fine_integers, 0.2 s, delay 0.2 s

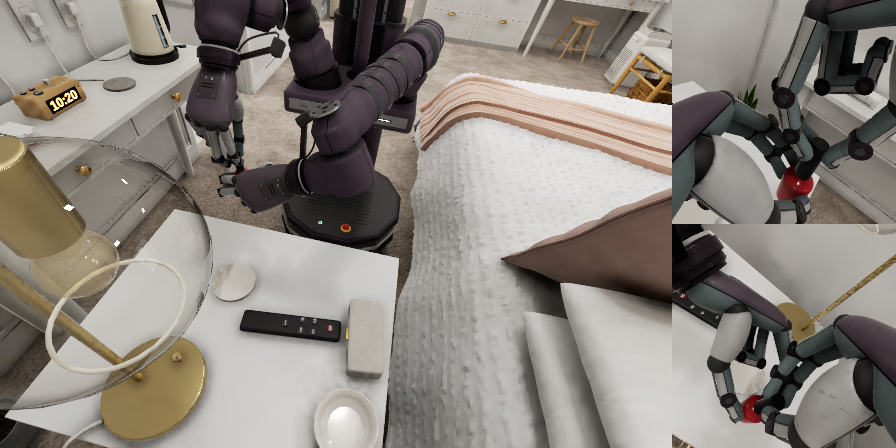R 699 -136 938, -14 0 -99, 99 6 -14, 5, tips 17 32 139, 25 51 140, 6 52 140, -9 36 58, -23 35 52. L 704 -131 888, -56 -62 -55, -75 66 2, 23, tips 16 -20 140, 24 -58 141, 6 -57 140, -9 -36 58, -23 -36 51. Camera 1145 123 1298, -67 -8 -74, -21 97 8
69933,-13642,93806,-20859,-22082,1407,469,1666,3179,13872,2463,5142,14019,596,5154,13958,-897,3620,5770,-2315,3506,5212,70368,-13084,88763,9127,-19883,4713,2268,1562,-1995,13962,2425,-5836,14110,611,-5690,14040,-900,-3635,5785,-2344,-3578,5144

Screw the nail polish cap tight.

70019,-13491,93902,-28041,-10808,1876,0,1558,4974,13278,2163,4140,13618,581,4252,13555,-895,3646,5769,-2334,3511,5181,70446,-13080,88772,9141,-19894,4740,777,1793,-4984,13165,2060,-4226,13455,524,-4540,13419,-899,-3644,5788,-2296,-3533,5185
